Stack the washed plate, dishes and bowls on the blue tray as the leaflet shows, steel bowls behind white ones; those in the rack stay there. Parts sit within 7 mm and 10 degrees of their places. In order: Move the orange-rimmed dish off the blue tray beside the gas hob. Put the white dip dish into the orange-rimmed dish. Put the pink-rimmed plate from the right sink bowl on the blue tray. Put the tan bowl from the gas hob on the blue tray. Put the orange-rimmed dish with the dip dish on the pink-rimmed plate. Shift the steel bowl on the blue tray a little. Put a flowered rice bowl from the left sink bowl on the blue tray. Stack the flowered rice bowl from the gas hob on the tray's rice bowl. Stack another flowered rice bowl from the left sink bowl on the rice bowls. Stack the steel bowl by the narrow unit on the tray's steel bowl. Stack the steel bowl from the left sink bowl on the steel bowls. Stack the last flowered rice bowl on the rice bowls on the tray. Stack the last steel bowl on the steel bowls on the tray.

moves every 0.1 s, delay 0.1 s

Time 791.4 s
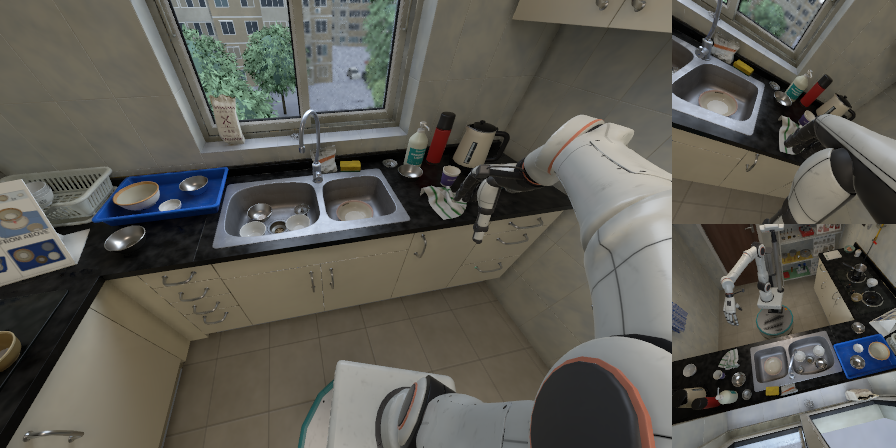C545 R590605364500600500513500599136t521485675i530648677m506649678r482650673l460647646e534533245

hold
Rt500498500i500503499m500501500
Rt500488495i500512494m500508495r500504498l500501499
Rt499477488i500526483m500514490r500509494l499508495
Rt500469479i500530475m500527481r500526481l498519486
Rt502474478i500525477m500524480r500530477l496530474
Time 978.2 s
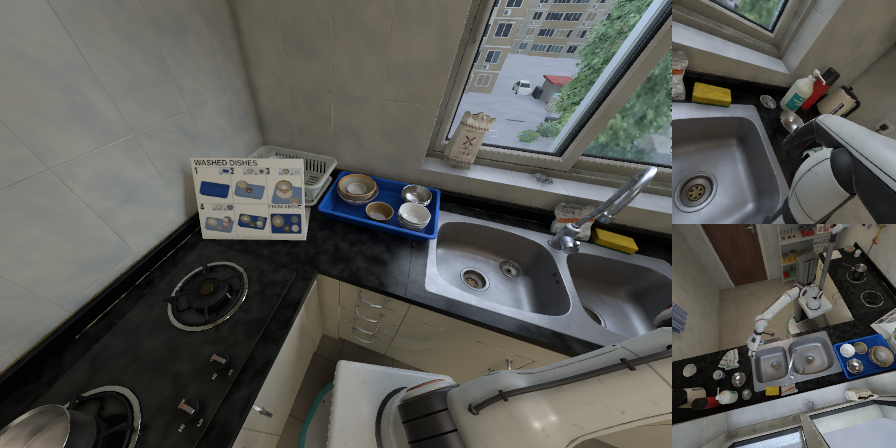C545 R734622307500600500594500534133t521490677i534643678m509644678r486557593l469556584e604562270

hold
R498499501
hold
R498499501
hold
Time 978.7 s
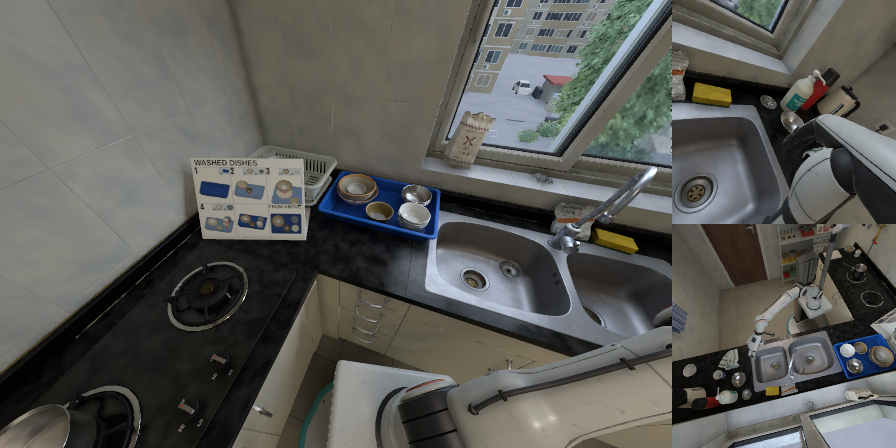C545 R734622308500600500594500534133t521490677i534643678m509644678r486557593l469556584e604561270

hold
hold
B499497500
B498492500
B497485500
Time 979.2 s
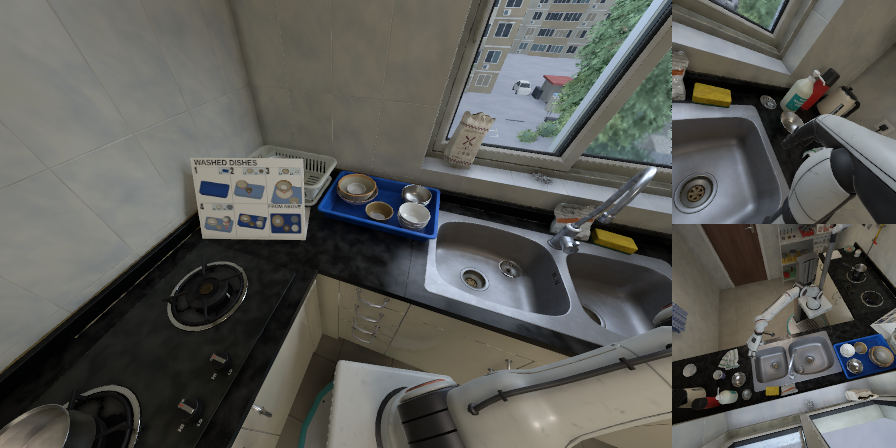C545 R734622308500600500594500534133t521490677i534643678m509644678r486557593l469556584e604561270

B495479500
B493473500
B492467500
B491461500
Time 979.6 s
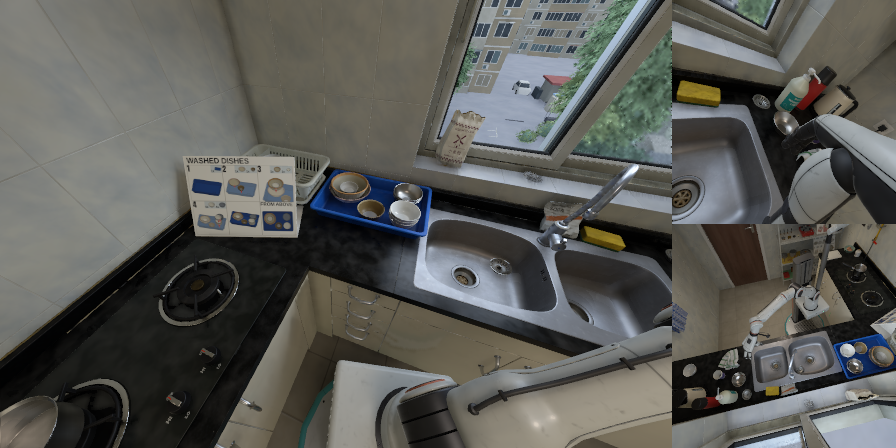C545 R734622308500600500594500534133t521490677i534643678m509644678r486557593l469556584e603561270

B489456500
B488451500
B487447499
B486442499
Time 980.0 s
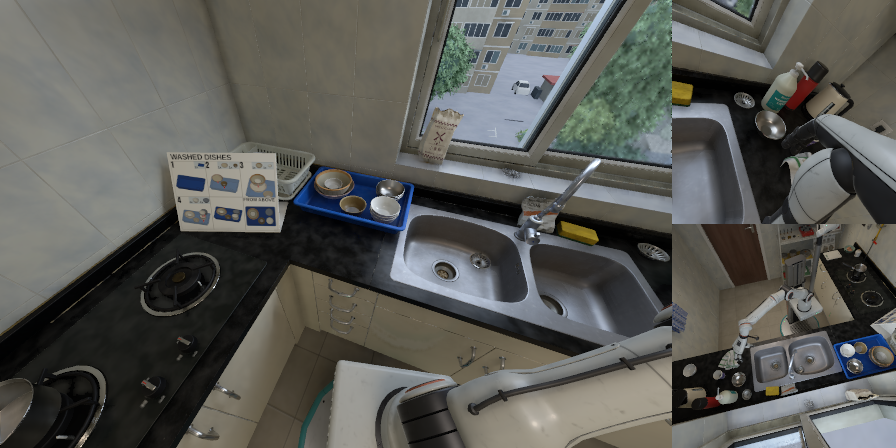C545 R734622308500600500594500534133t521490677i534643678m509644678r486557593l469556584e602561271

B485439500
B485436500
B484433500
B483432500
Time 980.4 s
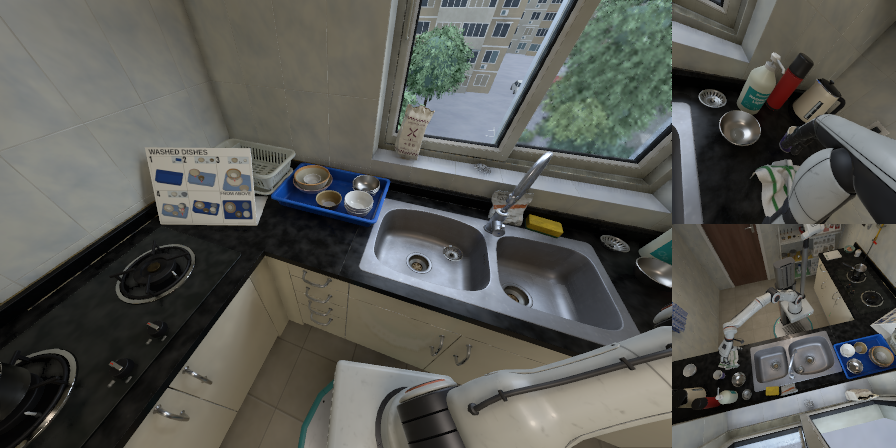C545 R734622308500600500594500534133t521490677i534643678m509644678r486557593l469556584e601561271

B483429500
B483430499
B483430499
B483429500
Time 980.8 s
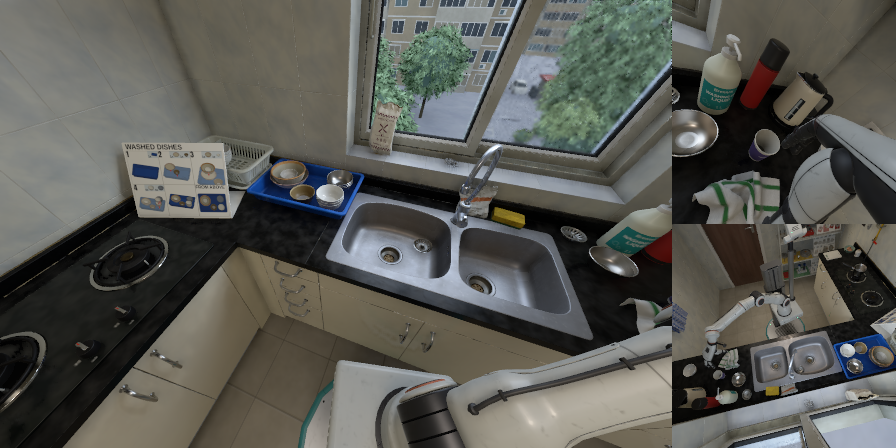C545 R734622308500600500594500534133t521490677i534643678m509644678r486557593l469556584e600561271

B484432500
B483432500
B484434500
B484436500
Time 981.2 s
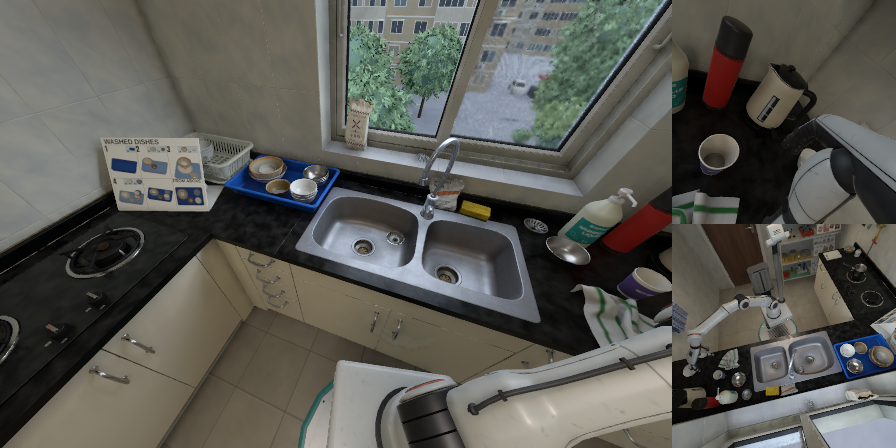C545 R734622308500600500594500534133t521490677i534643678m509644678r486557593l469556584e600561271

B485439499
B487444499
B488449500
B488453500
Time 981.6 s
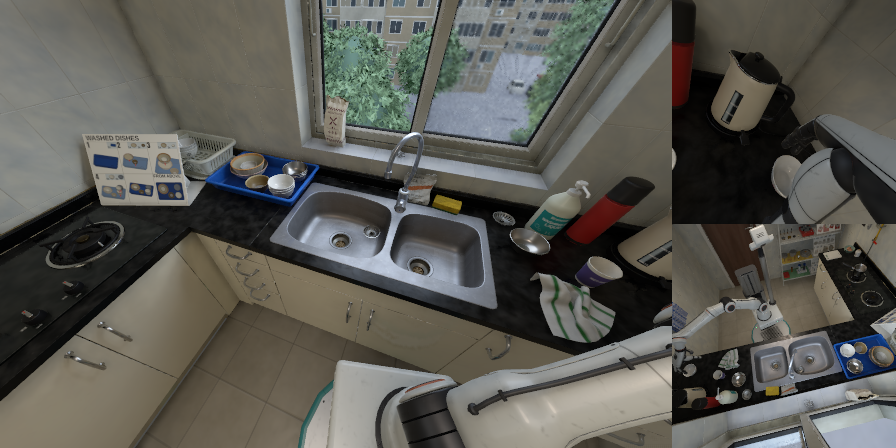C545 R734622308500600500594500534133t521490677i534643678m509644678r486557593l469556584e601561271

B489457500
B491463500
B493468500
B494474500
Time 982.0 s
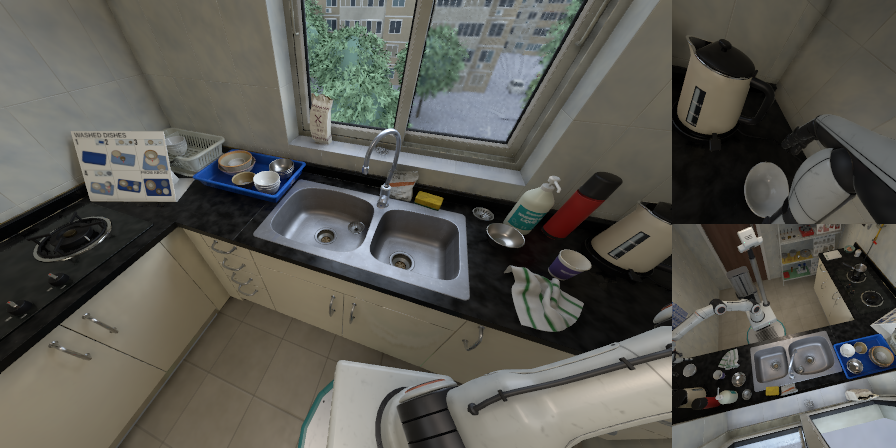C545 R734622308500600500594500534133t521490677i534643678m509644678r486557593l469556584e602561270

B495480500
B496486500
B498492500
hold
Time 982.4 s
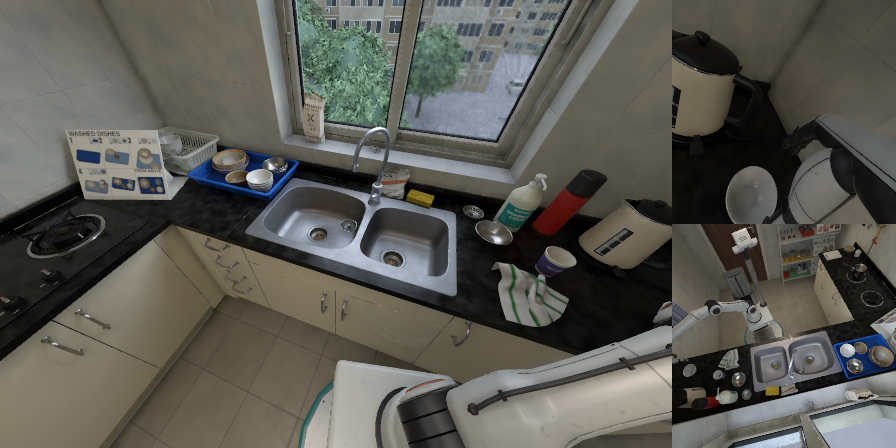C545 R734622308500600500594500534133t521490677i534643678m509644678r486557593l469556584e603561270

hold
hold
hold
R498510500
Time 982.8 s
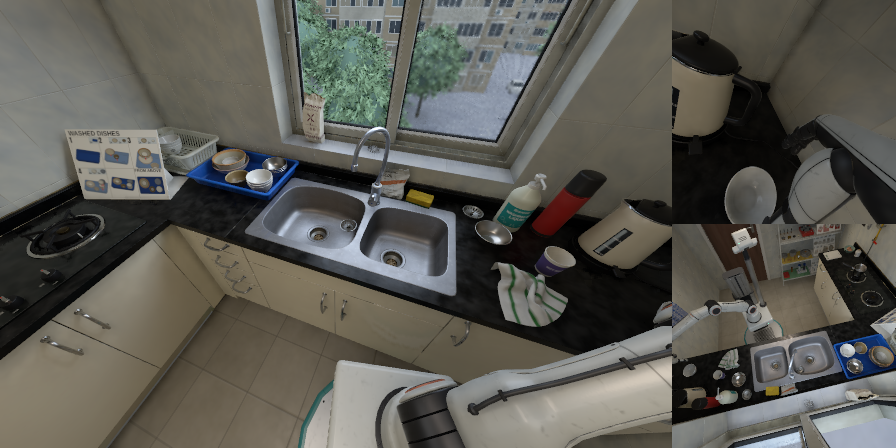C545 R734622308500600500594500534133t521490677i534643678m509644678r486557593l469556584e604561270

R497522501
R497535502
R497542502
R496543501
